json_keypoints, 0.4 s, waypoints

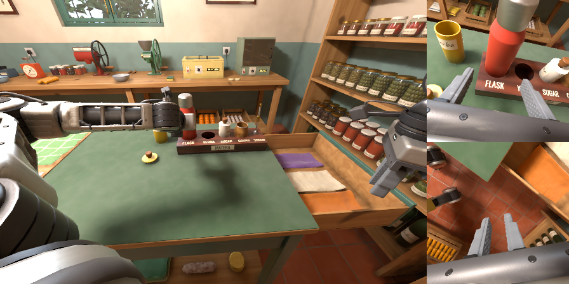R 481 -97 981, 0 -2 -100, 100 -2 0, 22. L 462 440 958, 66 50 -56, 60 -80 0, 76. Base. Head 35 34. Camera 112 51 1235, 67 48 -57, 58 -81 0
{"right": {"points": [481.3, -94.8, 1101.1, 460.0, -97.0, 981.2, 501.9, -97.7, 981.1]}, "left": {"points": [382.3, 380.4, 1024.5, 490.8, 401.9, 957.8, 433.3, 478.2, 957.3]}, "base": [0.0, 0.0, 0.000], "head": [0.619, 0.601]}

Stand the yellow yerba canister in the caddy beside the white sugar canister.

{"left": {"points": [352.7, 431.0, 1019.9, 460.1, 460.5, 954.5, 397.8, 533.0, 954.7]}}
